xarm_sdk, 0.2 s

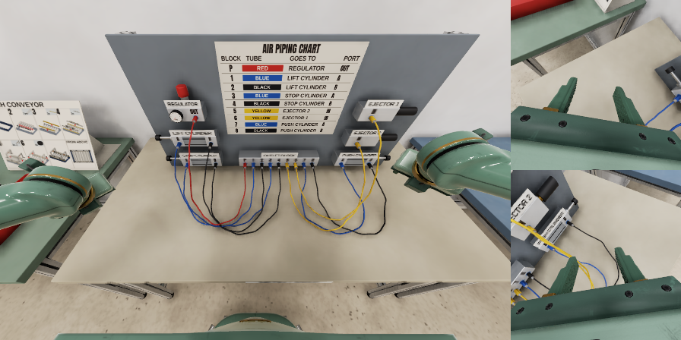R 433 -413 1046, 48 -47 -74, -71 -71 -1, 60. L 407 444 994, 46 49 -74, 72 -69 0, 60. Base. Head 0 47. Camera 142 0 1386, 68 0 -73, 0 -100 0
right.set_servo_cartesian([433.4, -412.6, 1045.9, -179.2, -42.3, -45.7])
right.set_gripper_position(466)
left.set_servo_cartesian([407.4, 444.3, 993.6, -179.8, -42.4, 46.2])
left.set_gripper_position(464)
base.move(0.0, 0.0, 0.0)
head.move(0.1, 47.1)

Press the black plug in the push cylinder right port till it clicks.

right.set_servo_cartesian([421.3, -460.2, 1021.5, -179.3, -42.3, -50.2])
left.set_servo_cartesian([389.2, 472.9, 978.2, -179.3, -42.1, 50.4])
base.move(0.1, 0.0, 0.0)
